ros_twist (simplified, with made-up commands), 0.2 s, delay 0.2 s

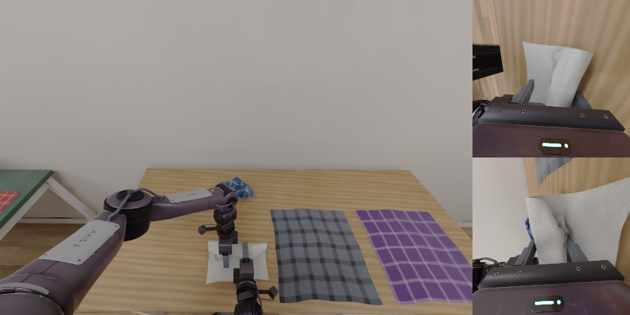R 367 -35 867, 93 0 -38, -38 0 -93, 60. L 359 38 853, -38 0 -93, 93 0 -38, 69. Base. Head 0 45. Camera 136 0 1635, 70 0 -71, 0 -100 0

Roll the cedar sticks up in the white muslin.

right_twist: {linear: {x: 0.000, y: 0.000, z: 0.000}, angular: {x: 0.00, y: 0.00, z: 0.00}}
right_gripper: {position: 0.058}
left_twist: {linear: {x: 0.007, y: -0.002, z: -0.004}, angular: {x: 0.00, y: 0.00, z: 0.00}}
left_gripper: {position: 0.066}
cmd_vel: {linear: {x: 0.000, y: 0.000}, angular: {z: 0.00}}
head: {pan: 0.00, tilt: 0.00}
